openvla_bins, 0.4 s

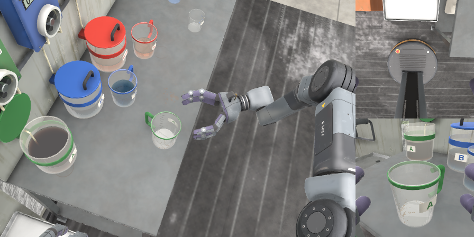R 51 -7 1163, -96 26 -8, -27 -87 42, 126, tips 22 -73 176, 22 73 176, -22 72 176, -22 -72 176. L -244 308 619, -10 46 88, 31 -83 46, 151, tips 22 88 176, 22 -88 176, -22 -88 176, -22 88 176. Camera 1173, 10 -46 -88

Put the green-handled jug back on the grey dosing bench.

162 104 99 128 128 128 213 128 128 128 128 128 128 128 128 128 128 128 128 128 128 128 128 128 128 255 128 128 128 128 128 128 128 128 128 128 128 128
